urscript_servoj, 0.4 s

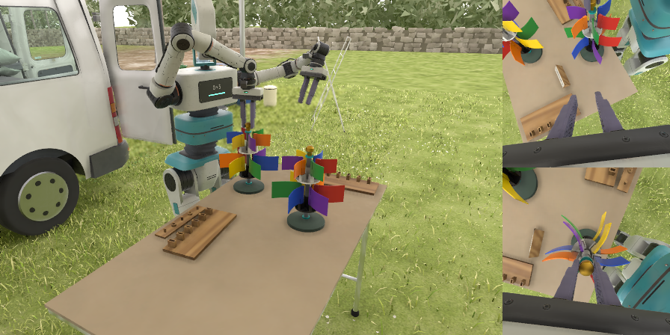R joints 143 3 -118 105 -38 64 140, 325 25 1090, 0 0 -100, -91 -42 0, 29. L joints 114 74 -89 94 -57 104 -63, 399 341 1159, -2 -42 -91, -100 5 1, 38. Torso joints 402. Base. Camera 1439 -1085 1527, -65 66 -38, 71 70 -1
servoj([2.4930, 0.0477, -2.0545, 1.8361, -0.6641, 1.1090, 2.4495]) # right
rq_move(197) # right
servoj([1.9943, 1.2932, -1.5528, 1.6453, -0.9901, 1.8142, -1.0912]) # left
rq_move(180) # left
set_torso([0.402])
set_base([0.000, 0.000, 0.0000])

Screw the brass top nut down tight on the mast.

servoj([2.4324, 0.0792, -1.9989, 1.8362, -0.7411, 1.1523, 2.1984]) # right
rq_move(181) # right
servoj([1.9937, 1.2923, -1.5532, 1.6437, -0.9904, 1.8138, -1.0922]) # left
set_base([0.000, 0.000, -0.0003])
